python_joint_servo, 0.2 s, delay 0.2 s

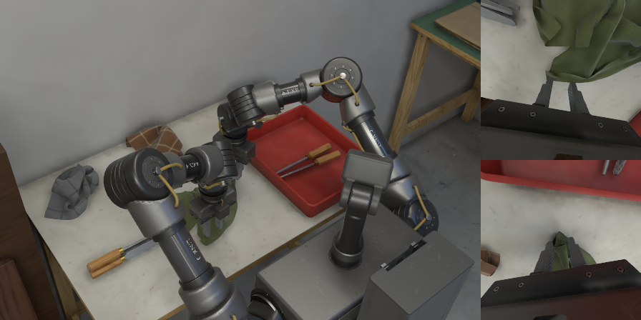R joints 129 6 -116 91 -67 38 65, 526 -75 46, 0 1 -100, -95 -32 0, 28. L joints 140 12 -115 123 -52 34 25, 397 88 46, 1 0 -100, 7 -100 0, 30. Torso joints 455. Base. Camera -387 659 1212, 56 -46 -69, -61 -79 3
right.servo_j([2.243, 0.113, -2.032, 1.589, -1.176, 0.660, 1.128])
right.gripper.move(0.028)
left.servo_j([2.442, 0.214, -2.009, 2.140, -0.908, 0.590, 0.438])
left.gripper.move(0.030)
torso.move(0.455)
base.move(0.000, 0.000, 0.000)

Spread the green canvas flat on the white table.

right.servo_j([2.213, 0.118, -2.030, 1.609, -1.164, 0.624, 1.146])
right.gripper.move(0.023)
left.servo_j([2.410, 0.206, -2.014, 2.157, -0.903, 0.547, 0.455])
